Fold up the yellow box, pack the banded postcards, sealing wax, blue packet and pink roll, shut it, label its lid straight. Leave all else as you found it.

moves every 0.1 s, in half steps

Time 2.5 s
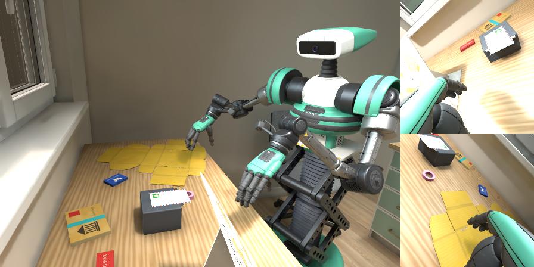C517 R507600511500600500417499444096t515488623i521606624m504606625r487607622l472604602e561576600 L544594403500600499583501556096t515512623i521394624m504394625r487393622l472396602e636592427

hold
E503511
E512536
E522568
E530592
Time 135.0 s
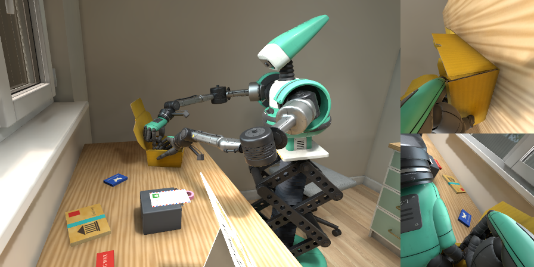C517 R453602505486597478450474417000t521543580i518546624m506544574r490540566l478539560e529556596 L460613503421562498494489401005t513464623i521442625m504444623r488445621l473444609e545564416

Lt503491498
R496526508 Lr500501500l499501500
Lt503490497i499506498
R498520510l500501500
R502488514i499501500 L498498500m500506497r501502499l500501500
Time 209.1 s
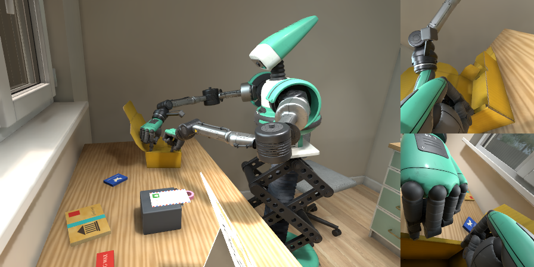C517 R451603502490597476466474410000t521544580i517551625m506544575r490540566l475538559e519559597 L474603500465591520531532410000t521456580i517452625m506457574r490460567l478462560e553558408

Li500498501
hold
Li500499500
Li500501499
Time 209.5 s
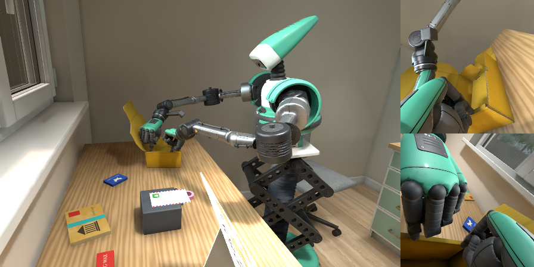C517 R451603502490596476466474410000t521544580i517551625m506544575r490540566l475538559e519559597 L474603500465591520531532410000t521456580i517450625m506457574r490460567l478462560e553558408

R500512502504504496500l500500501 L496520498
R504474510504514496500e498462524 L496514498i500501499
R508442530502520498500l500499501 L496508498
R512428564500516500500i500499500 L496504498
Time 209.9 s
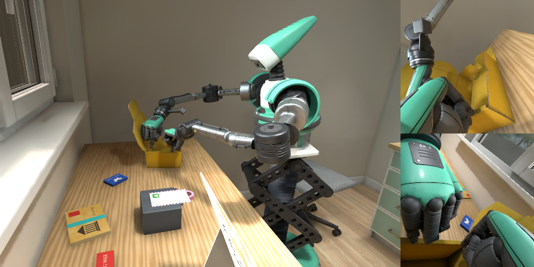C517 R452597505489597478459475412000t521544580i516552626m506544575r490540566l475538560e519553602 L474603500466592520531532410000t521456580i517453624m506457574r490460567l478462560e553558408

R516452578i500497499 L496500500
R510478552i500497499l501500499 Li500499500
R504496518l502501499 L496500500i500499500
Ri500499500 Li500499500
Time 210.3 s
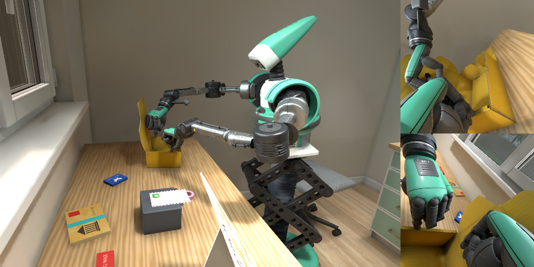C517 R454591515489597478456475414000t521544580i517549625m506544575r490540566l476538560e522551612 L473602501466592520531531410000t521456580i518454624m506457574r490460567l478462560e552558408

hold
hold
hold
hold
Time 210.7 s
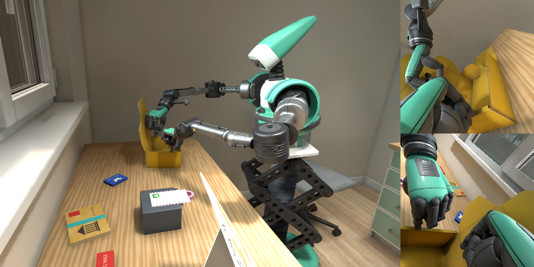C517 R454591515489597478456476413000t521544580i517548624m506544575r490540566l477538559e522550612 L473602500466592520531531410000t521457580i518455623m506457574r490460567l478462560e552557408

Li499495501
L504500500i499494501
Li499496501
Li499495501
L502500500i499495501
Li499494501
R502500502 L500498500i499494501
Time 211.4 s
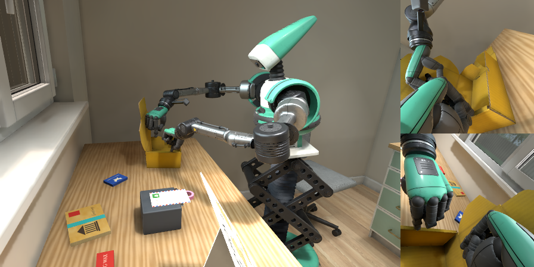C517 R454591515489597478456476413000t521544580i517548624m506544575r490540566l477538559e522551612 L474602500466592520531531410000t521456580i517453624m506457574r490460567l478462560e553557408

R518488530 L496478502498500496500i499493501
R538476566500504498500e536482568 L492452508494500490500
R536478590498516492500e548480580 L488446514490502482500i500499500
R520494594496526486500e548486570 L486462518484502476500i500501500
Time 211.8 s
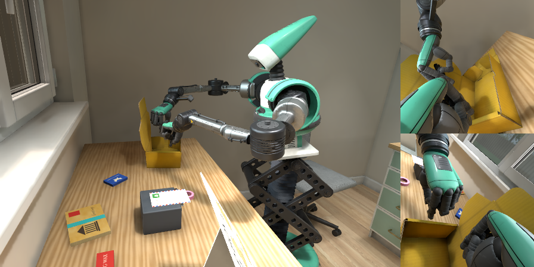C517 R460588526490597478452476416000t521544580i517548624m506544575r490540566l477538559e528548622 L472595501472595517533525409000t521456580i517451625m506457574r490460567l478462560e549555410

R504506588494534484500e544492558 L484476518482502472500i500499500
R496510582494536484500 L482482518482502472500i500499500
R496508580494536484500 L480480516484502472500e444478546
R496508580496536482500 L484480516484500472500
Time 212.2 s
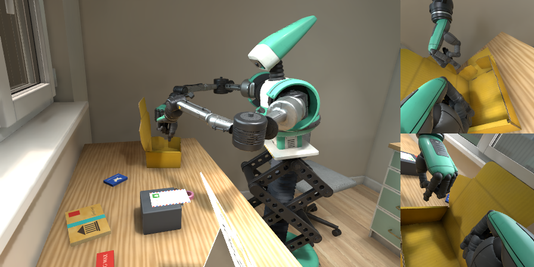C517 R460589543495597476431479431000t521544580i517548624m506544575r490540566l477538559e537547633 L470591505492600505535508406000t521456580i518454624m506457574r490460567l478462560e537552418

R498510580496536482500 L490486512488500482500i500498501
R498510580496536484500
R498510580496536484500
R496508578496536484500e538492528 L500498498500500500500
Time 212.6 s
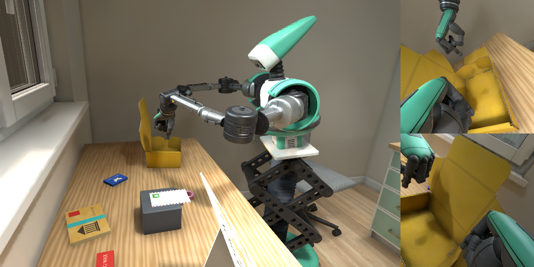C517 R460591557499596473415485449000t521544580i517548624m506544575r490540566l477538559e545547640 L469589506500600500535500406000t521456580i518453624m506457574r490460567l478462560e532550423

R496508578494536484500e534490524
R496508578494536484500
R498508556496524488500
R500502524500510496500
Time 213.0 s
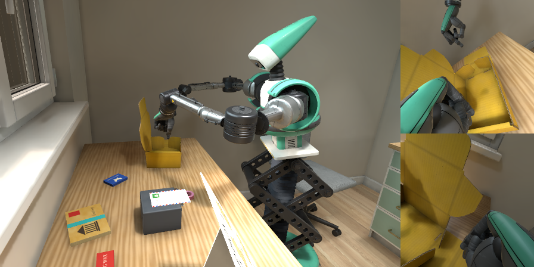C517 R459593574503595469404494474000t521544580i517548624m506544575r490540566l477538559e551545644 L469589506500600500535500406000t521456580i518453624m506457574r490460567l478462560e532550423

hold
hold
hold
R500500500
hold
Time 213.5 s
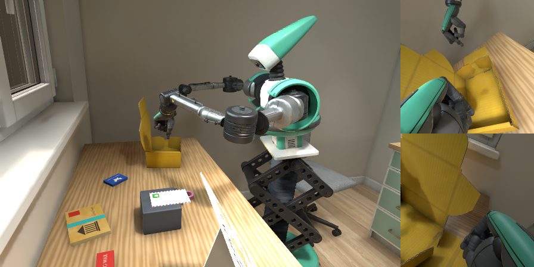C517 R459593574503595469404494474000t521544580i517548624m506544575r490540566l477538559e551545644 L469589506500600500535500406000t521456580i518453624m506457574r490460567l478462560e532550423

hold
L502498500
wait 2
L500500500
Lt500500501i499498501
Lt500500513i498486504m500499508r500501502
